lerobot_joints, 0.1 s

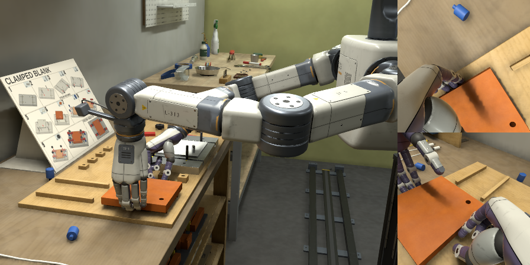R joints 68 15 -78 83 49 -48 69, 614 121 37, -8 49 -87, 97 23 4, 3, tips 15 34 124, 16 60 126, 6 44 74, -10 40 66, -21 39 60. L joints 82 36 -77 60 88 -92 106, 664 241 77, -9 -70 -71, -9 -70 71, 96, tips 15 11 123, 21 -104 125, 4 -105 125, -13 -105 122, -28 -103 103. Torso joints 666. Base. Camera 493 1222 494, 2 -96 -29, -100 -3 3
{"right_j1.pos": 68.3, "right_j2.pos": 15.1, "right_j3.pos": -78.4, "right_j4.pos": 83.0, "right_j5.pos": 49.1, "right_j6.pos": -48.1, "right_j7.pos": 68.8, "right_grip.pos": 3, "right_thumb_x.pos": 14.7, "right_thumb_y.pos": 33.7, "right_thumb_z.pos": 124.4, "right_index_x.pos": 15.6, "right_index_y.pos": 59.8, "right_index_z.pos": 125.5, "right_middle_x.pos": 6.3, "right_middle_y.pos": 43.8, "right_middle_z.pos": 74.2, "right_ring_x.pos": -9.8, "right_ring_y.pos": 40.0, "right_ring_z.pos": 65.9, "right_little_x.pos": -21.2, "right_little_y.pos": 39.0, "right_little_z.pos": 59.6, "left_j1.pos": 82.2, "left_j2.pos": 36.2, "left_j3.pos": -77.4, "left_j4.pos": 59.8, "left_j5.pos": 88.1, "left_j6.pos": -91.5, "left_j7.pos": 105.6, "left_grip.pos": 100, "left_thumb_x.pos": 14.7, "left_thumb_y.pos": 10.8, "left_thumb_z.pos": 123.1, "left_index_x.pos": 20.9, "left_index_y.pos": -104.3, "left_index_z.pos": 124.7, "left_middle_x.pos": 4.1, "left_middle_y.pos": -104.6, "left_middle_z.pos": 125.5, "left_ring_x.pos": -12.9, "left_ring_y.pos": -105.1, "left_ring_z.pos": 121.9, "left_little_x.pos": -27.8, "left_little_y.pos": -103.1, "left_little_z.pos": 102.9, "t1.pos": 665.6, "forward.pos": 0.0, "left.pos": 0.0, "turn_left.pos": 0.0}

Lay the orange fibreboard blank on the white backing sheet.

{"right_j1.pos": 68.4, "right_j2.pos": 14.2, "right_j3.pos": -78.4, "right_j4.pos": 82.2, "right_j5.pos": 48.9, "right_j6.pos": -48.2, "right_j7.pos": 69.0, "right_grip.pos": 4, "right_thumb_x.pos": 14.7, "right_thumb_y.pos": 33.5, "right_thumb_z.pos": 124.5, "right_index_x.pos": 14.9, "right_index_y.pos": 60.0, "right_index_z.pos": 125.4, "right_middle_x.pos": 6.2, "right_middle_y.pos": 43.8, "right_middle_z.pos": 74.1, "right_ring_x.pos": -10.1, "right_ring_y.pos": 40.0, "right_ring_z.pos": 66.0, "right_little_x.pos": -20.7, "right_little_y.pos": 39.1, "right_little_z.pos": 59.7, "left_j1.pos": 81.9, "left_j2.pos": 36.2, "left_j3.pos": -77.2, "left_j4.pos": 60.7, "left_j5.pos": 88.0, "left_j6.pos": -91.4, "left_j7.pos": 106.6, "left_grip.pos": 100, "left_thumb_x.pos": 14.7, "left_thumb_y.pos": 10.8, "left_thumb_z.pos": 123.1, "left_index_x.pos": 21.6, "left_index_y.pos": -103.8, "left_index_z.pos": 124.8, "left_middle_x.pos": 4.1, "left_middle_y.pos": -104.9, "left_middle_z.pos": 125.2, "left_ring_x.pos": -12.9, "left_ring_y.pos": -105.1, "left_ring_z.pos": 121.9, "left_little_x.pos": -27.7, "left_little_y.pos": -103.3, "left_little_z.pos": 103.2, "t1.pos": 666.1, "forward.pos": 0.0, "left.pos": 0.0, "turn_left.pos": 0.0}
